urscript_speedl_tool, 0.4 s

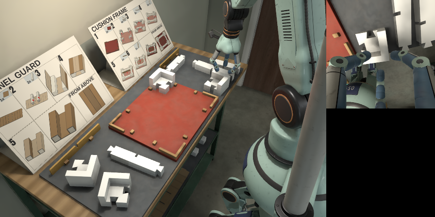R 242 669 922, -2 100 0, 98 2 22, 43, tips 0 -30 147, 26 15 147, -25 14 146. Base. Camera 782, -1 70 71, 100 1 0

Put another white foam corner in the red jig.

speedl(in_tool([-0.011, 0.030, 0.040, 0.00, 0.01, 0.19]), a=5)
rq_move(177)
set_thumb([0.000, 0.000, 0.000])
set_index([0.000, 0.000, 0.000])
set_middle([0.000, 0.000, 0.000])
set_base([0.000, 0.000, 0.000])
